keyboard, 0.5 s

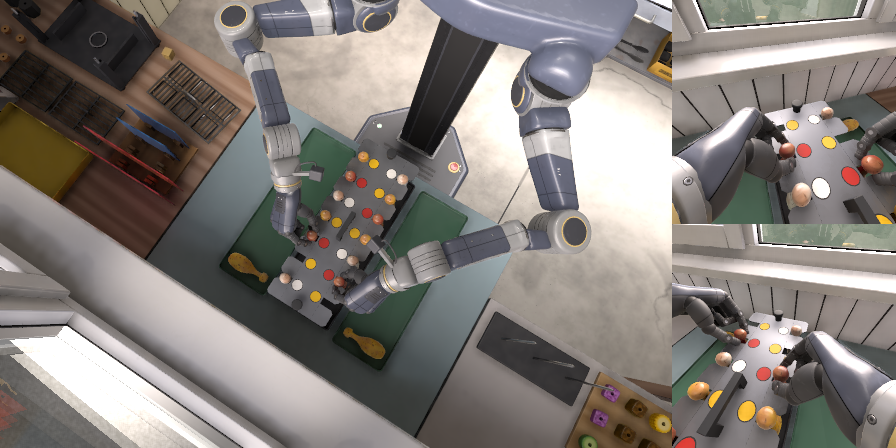R -63 963 185, 49 82 -30, -52 0 -85, 10, tips 15 29 124, 15 63 125, 7 44 66, -10 42 58, -22 41 53. L 4 963 73, -48 82 30, 53 0 85, 10, tips 15 -27 124, 15 -60 125, 7 -44 64, -10 -42 58, -22 -41 53. Base. Camera 1135, 0 98 22, 100 0 0

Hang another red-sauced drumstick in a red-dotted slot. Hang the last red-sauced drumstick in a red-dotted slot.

R> a1 r4 w1 z6 thumb 0 -9 1 index 0 9 1 middle 0 0 -2 little -1 1 0 L> d1 r5 z7 thumb 0 14 2 index -1 -12 3
